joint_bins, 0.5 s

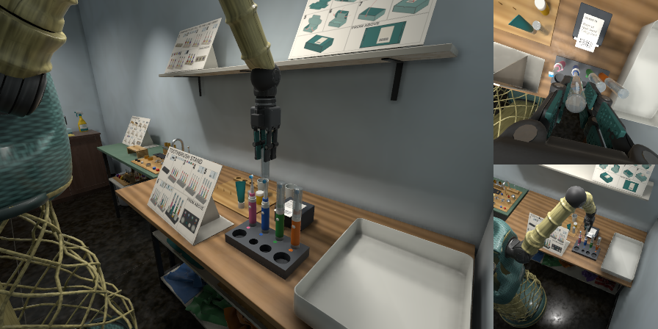R joints 153 29 -19 115 -29 -32 -1, 587 -526 1127, 1 0 -100, -7 -100 0, 24. Torso joints 812. Base. Camera 7 -945 1335, 72 62 -32, 65 -76 -2

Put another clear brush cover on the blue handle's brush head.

105 131 131 126 126 148 130 3 128 128 128 128
